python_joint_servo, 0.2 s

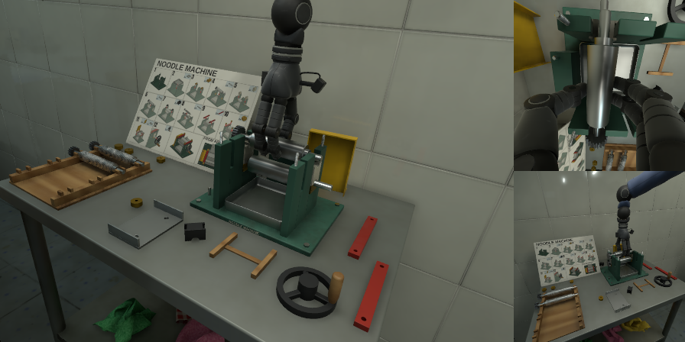R joints 89 60 -114 93 -65 -3 -28, 725 -529 956, 0 -1 -100, -87 49 0, 34, tips 0 -28 176, 15 28 178, -15 28 178. Torso joints 913. Camera 60 -482 1193, 91 -1 -42, 3 -100 8
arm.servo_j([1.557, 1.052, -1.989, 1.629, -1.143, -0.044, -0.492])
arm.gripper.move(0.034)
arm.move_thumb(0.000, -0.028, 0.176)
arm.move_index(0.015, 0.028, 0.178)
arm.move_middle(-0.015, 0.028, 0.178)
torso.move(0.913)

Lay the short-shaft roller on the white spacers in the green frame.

arm.servo_j([1.553, 1.051, -1.987, 1.628, -1.140, -0.046, -0.492])
arm.gripper.move(0.019)
arm.move_thumb(0.000, 0.002, 0.163)
arm.move_index(0.015, 0.001, 0.169)
arm.move_middle(-0.015, 0.003, 0.169)
